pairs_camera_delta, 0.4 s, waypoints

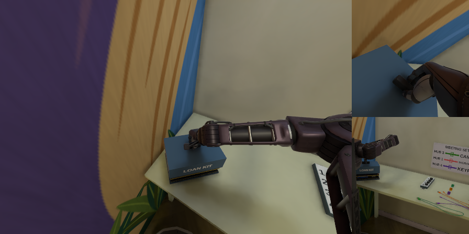R 79 129 543, 0 76 65, -21 -64 74, 10, tips 12 25 104, 19 48 106, 4 48 105, -9 35 47, -18 36 43. Base. Camera 1392, 0 -76 -65

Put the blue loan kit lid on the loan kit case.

position x=-2 y=+5 z=+5 rotation rx=+1.4 ry=+0.3 rz=-0.3 grip=-10 thumb thumb_x=+2 thumb_y=+16 thumb_z=-5 index index_x=-1 index_y=-9 index_z=-3 middle middle_x=+0 middle_y=-8 middle_z=-3 ring ring_x=+0 ring_y=-1 ring_z=+1 little little_x=+0 little_y=+0 little_z=+0 | base forward=+0 left=+0 turn_left=+0.0
